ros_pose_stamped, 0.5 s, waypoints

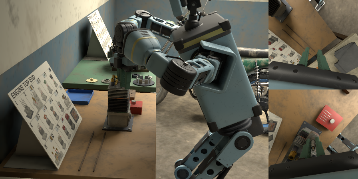R 441 -86 209, 0 0 -100, -70 -71 0, 15. L 390 332 315, 0 0 -100, -55 83 0, 25. Base. Camera 292 1693 760, 4 -95 -32, -100 -6 3
right_pose: {position: {x: 0.4412, y: -0.0864, z: 0.2092}, orientation: {x: -0.926, y: 0.378, z: 0.000, w: 0.001}}
right_gripper: {position: 0.0148}
left_pose: {position: {x: 0.3897, y: 0.3320, z: 0.3152}, orientation: {x: -0.290, y: 0.957, z: 0.002, w: 0.000}}
left_gripper: {position: 0.0252}
base: {forward: 0.0000, left: 0.0000, turn_left: 0.000}

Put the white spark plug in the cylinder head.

right_pose: {position: {x: 0.4408, y: -0.0881, z: 0.2071}, orientation: {x: -0.571, y: 0.821, z: -0.002, w: 0.001}}
right_gripper: {position: 0.0003}
left_pose: {position: {x: 0.3899, y: 0.3317, z: 0.3152}, orientation: {x: -0.290, y: 0.957, z: 0.003, w: 0.000}}
